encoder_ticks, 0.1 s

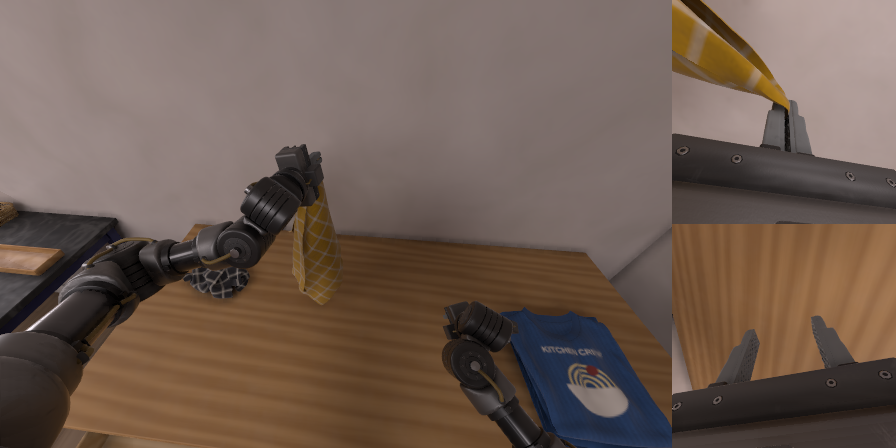R joints 14 17 -37 109 68 -94 42, 504 -258 971, 42 -7 -91, -86 -35 -37, 59. L joints 60 30 -68 121 37 -74 137, 654 128 1371, 98 -15 -9, 12 23 97, 2. Torso joints 946. Base. Head 8 42. Camera 133 11 1649, 74 10 -67, 13 -99 0
2203,2246,1623,3284,2821,978,2521,59,2730,2387,1273,3427,2464,1211,3607,2,946,0,0,2048,2136,2523

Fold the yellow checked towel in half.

2203,2246,1623,3284,2821,978,2520,59,2731,2387,1271,3427,2466,1212,3607,1,946,0,0,2048,2127,2518
